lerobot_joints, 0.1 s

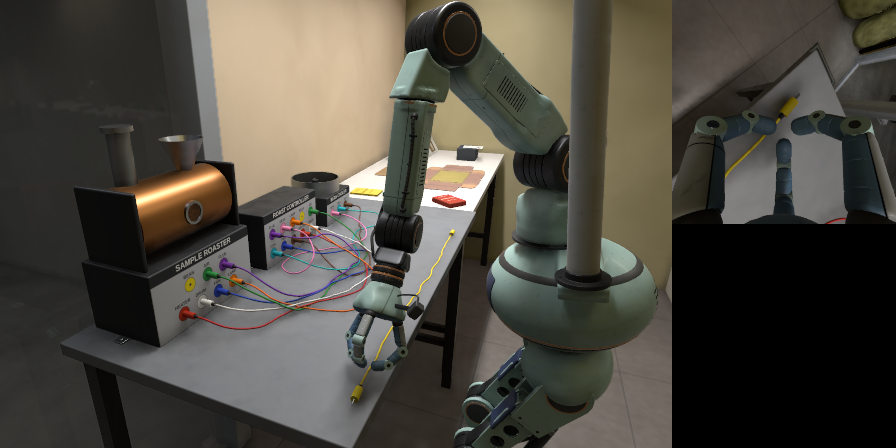R joints -49 39 127 -41 -25 63, 234 435 38, 4 58 -81, 89 34 29, 20, tips 0 -18 133, 15 9 132, -16 9 132. Torso joints 287. Base. Camera 4 1033 534, 40 -85 -34, -91 -42 -1
{"j1.pos": -48.7, "j2.pos": 39.2, "j3.pos": 126.8, "j4.pos": -40.6, "j5.pos": -25.0, "j6.pos": 63.1, "grip.pos": 14, "thumb_x.pos": 0.0, "thumb_y.pos": -18.0, "thumb_z.pos": 132.7, "index_x.pos": 15.3, "index_y.pos": 8.6, "index_z.pos": 132.3, "middle_x.pos": -15.6, "middle_y.pos": 8.9, "middle_z.pos": 132.3, "t1.pos": 287.3, "forward.pos": 0.0, "left.pos": 0.0, "turn_left.pos": 0.0}

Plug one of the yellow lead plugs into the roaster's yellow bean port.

{"j1.pos": -49.3, "j2.pos": 43.8, "j3.pos": 122.6, "j4.pos": -41.0, "j5.pos": -25.4, "j6.pos": 62.7, "grip.pos": 14, "thumb_x.pos": 0.0, "thumb_y.pos": -17.9, "thumb_z.pos": 132.7, "index_x.pos": 15.4, "index_y.pos": 8.6, "index_z.pos": 132.2, "middle_x.pos": -15.4, "middle_y.pos": 8.8, "middle_z.pos": 132.2, "t1.pos": 287.3, "forward.pos": 0.1, "left.pos": 0.1, "turn_left.pos": 0.0}
